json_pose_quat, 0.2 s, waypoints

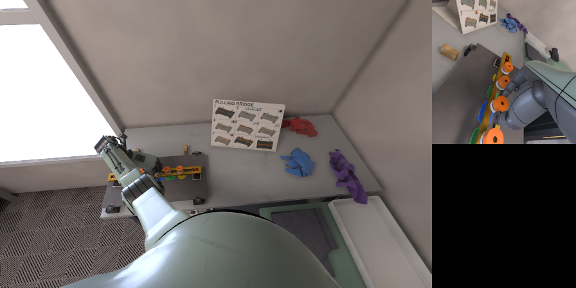R 491 411 131, 0 0 -100, 12 -99 0, 22, tips 19 28 149, 20 85 150, 8 54 77, -14 51 69. Base. Head 10 53. Camera 103 13 948, 60 10 -80, 17 -98 0
{"arm": {"position": [0.491, 0.411, 0.131], "rotation": [0.001, 0.998, 0.059, 0.001], "gripper": 0.022, "thumb": [0.019, 0.028, 0.149], "index": [0.020, 0.085, 0.150], "middle": [0.008, 0.054, 0.077], "ring": [-0.014, 0.051, 0.069]}, "base": [0.000, 0.000, 0.000], "head": [0.174, 0.921]}

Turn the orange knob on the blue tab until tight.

{"arm": {"position": [0.492, 0.411, 0.131], "rotation": [0.001, 0.998, 0.058, 0.002], "gripper": 0.024, "thumb": [0.020, 0.027, 0.149], "middle": [0.008, 0.053, 0.084], "ring": [-0.014, 0.048, 0.077]}, "head": [0.172, 0.921]}
